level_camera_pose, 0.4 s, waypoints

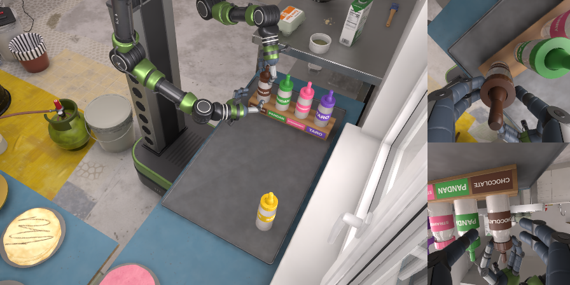R 149 1022 1006, 65 21 73, -75 0 66, 64, tips 0 -41 145, 12 40 147, -12 40 147. L 204 967 1069, 0 100 0, 29 0 -96, 44, tips 0 31 145, 12 -29 146, -12 -31 147. Base. Camera 1137, -1 79 61, 100 1 0
R537756501565521573425500566064t500500500i500500500m500500500 L551742517500600500529500404044t500500500i500500500m500500500 B500500500

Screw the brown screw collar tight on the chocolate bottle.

Ri500501500m500501500 L551742517500600500521500402054t500506500i500494500m500494500
